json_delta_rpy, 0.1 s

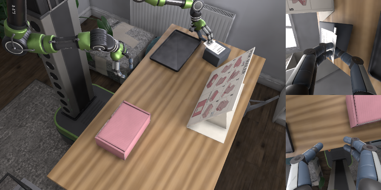R 355 -45 974, 34 0 -94, -14 -99 -5, 52, tips 0 -36 145, 12 34 146, -12 34 146. L 607 482 886, 80 -24 -56, -53 16 -83, 0, tips 0 6 144, 12 -8 146, -12 -8 146. Base. Camera 819 -745 1900, -28 53 -80, 87 50 3

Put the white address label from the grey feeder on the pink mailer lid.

{"right": {"grip": 0.41}, "left": {"position": {"x": -0.2, "y": -0.5, "z": 11.3}}}
